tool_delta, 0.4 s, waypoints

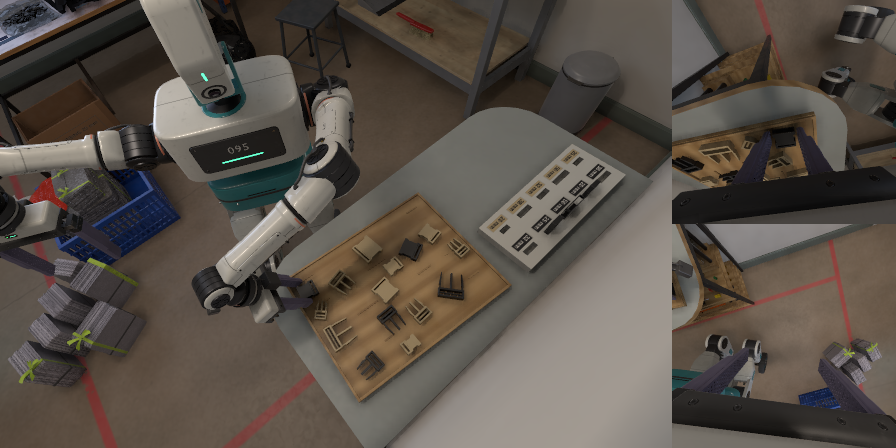R -589 601 289, 0 100 0, -97 0 -23, 128. L -173 806 273, 44 87 24, -47 0 88, 47. Base. Camera 833, -9 87 49, 99 11 0

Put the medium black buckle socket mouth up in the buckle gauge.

L499500499500500500453 B500500500
